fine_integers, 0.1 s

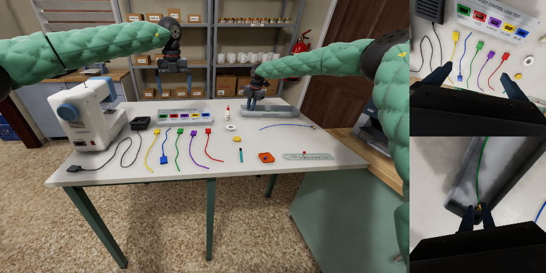R 1002 -428 869, 10 4 -99, -82 -56 -11, 18. L 847 -2 1044, 0 0 -100, 0 -100 0, 110. Camera 153 -17 1256, 83 -13 -55, -16 -99 0
100191,-42805,86896,-27037,14296,-1109,1815,84697,-173,104392,-31391,-8,36,11000

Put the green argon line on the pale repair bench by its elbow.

100293,-42806,84748,-27031,14175,-1212,1815,84678,-187,104408,-31402,-8,18,11000
